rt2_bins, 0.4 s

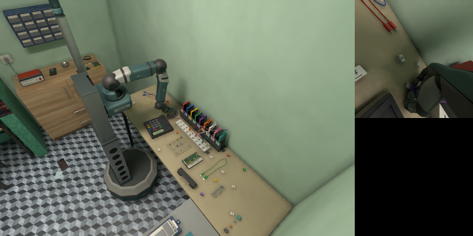R 489 -67 -1, 3 -22 -97, 99 13 0, 5, tips 18 29 107, 18 64 108, 6 34 98. Base. Camera -174 -1052 1249, 41 55 -73, 82 -58 1

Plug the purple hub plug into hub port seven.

0 128 128 128 128 128 128 248 128 132 128 129 124 128 127 131 122 128 128 128
